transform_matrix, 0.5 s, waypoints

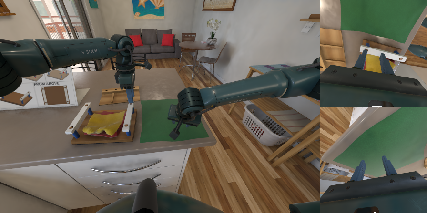R 449 -128 953, 44 -8 -89, 35 93 9, 49. L 548 80 1032, 0 1 -100, -100 -1 0, 38. Base. Head -5 40. Camera 114 -8 1330, 77 -7 -64, -9 -100 0
right matrix: -0.827 0.348 0.442 0.449 0.350 0.933 -0.081 -0.128 -0.441 0.088 -0.893 0.953; gripper: 0.049
left matrix: 0.007 -1.000 -0.005 0.548 -1.000 -0.007 0.005 0.080 -0.005 0.005 -1.000 1.032; gripper: 0.038
base: 0.000 0.000 0.000
head: -0.091 0.691

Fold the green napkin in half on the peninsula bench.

right matrix: -0.584 0.775 0.241 0.495 0.776 0.620 -0.112 -0.174 -0.236 0.121 -0.964 0.952; gripper: 0.038
left matrix: 0.007 -1.000 -0.004 0.551 -1.000 -0.007 0.004 0.037 -0.004 0.004 -1.000 1.005
